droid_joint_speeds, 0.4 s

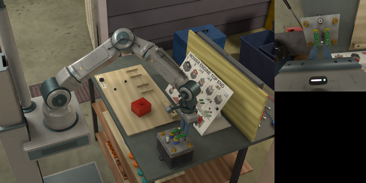R joints -5 57 -58 86 51 66 116, 566 -283 877, 0 1 -100, -2 100 1, 22. Torso joints 479. Base. Camera -26 -1170 1926, 29 73 -62, 93 -38 0

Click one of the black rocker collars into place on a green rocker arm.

[-0.39, -0.07, 0.08, 0.03, -0.09, -0.05, -0.13, 0.76, -0.001, 0.000, 0.000, 0.000]
